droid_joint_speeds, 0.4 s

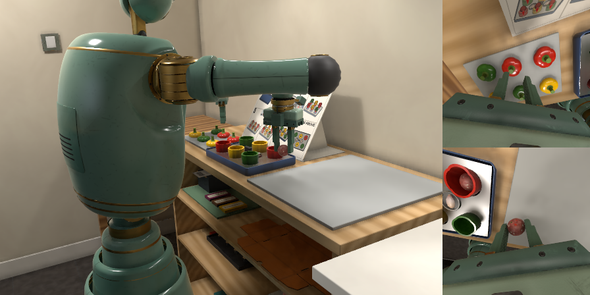R joints 102 51 -98 120 117 -100 81, 435 -209 893, 0 0 -100, 33 -94 0, 35. L joints 90 47 -82 86 119 -110 36, 560 293 890, -1 1 -100, -62 -78 0, 31. Torso joints 262. Base. Camera -380 -1092 1244, 53 80 -27, 82 -57 -6

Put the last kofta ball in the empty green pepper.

[0.09, -0.77, -0.07, -0.02, 0.01, 0.08, 0.72, 0.71, 0.00, 0.00, 0.00, 0.00, 0.00, 0.00, 0.01, 0.72, 0.000, 0.000, 0.000, 0.000]
